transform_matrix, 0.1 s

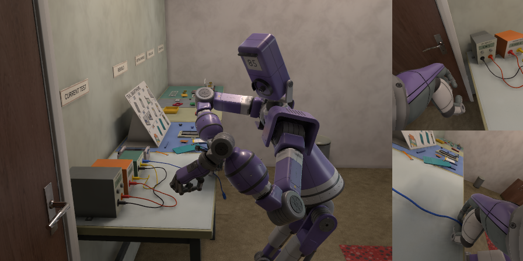R 329 -132 930, 17 -5 -98, -31 -95 0, 6, tips 18 31 106, 18 61 107, 6 43 74, -10 40 65. L 432 393 1101, 5 -28 -96, -98 -17 0, 12, tips 17 -28 107, 17 -66 107, 6 -44 74, -10 -40 66. Base. Camera 390 1533 1667, 1 -96 -29, -100 0 -2
right matrix: 0.936 -0.310 0.168 0.329 -0.305 -0.951 -0.052 -0.132 0.176 -0.003 -0.984 0.930; gripper: 0.006; thumb: 0.018 0.031 0.106; index: 0.018 0.061 0.107; middle: 0.006 0.043 0.074; ring: -0.010 0.040 0.065
left matrix: 0.167 -0.985 0.052 0.432 -0.943 -0.175 -0.284 0.393 0.289 -0.002 -0.957 1.101; gripper: 0.012; thumb: 0.017 -0.028 0.107; index: 0.017 -0.066 0.107; middle: 0.006 -0.044 0.074; ring: -0.010 -0.040 0.066
base: 0.000 0.000 0.000

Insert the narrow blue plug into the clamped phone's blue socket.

right matrix: 0.936 -0.309 0.171 0.329 -0.305 -0.951 -0.051 -0.132 0.178 -0.005 -0.984 0.925; gripper: 0.007; index: 0.018 0.062 0.108; middle: 0.006 0.044 0.075; ring: -0.010 0.040 0.066
left thumb: 0.018 -0.027 0.107; index: 0.018 -0.067 0.108
